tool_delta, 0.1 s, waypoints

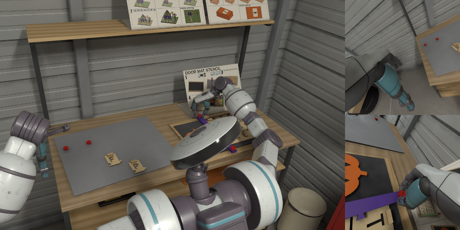R 225 974 1596, 0 100 1, -97 0 24, 17, tips 21 39 153, 30 78 155, 5 75 155. L -430 718 795, -1 100 0, 66 0 -75, 119, tips 21 14 152, 30 -130 154, 6 -130 154. Base. Camera 1021, 3 53 85, 100 -6 0

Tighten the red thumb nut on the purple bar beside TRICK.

R500500501500500504485t503524492i500483494m501492496 L500500500 B500500499
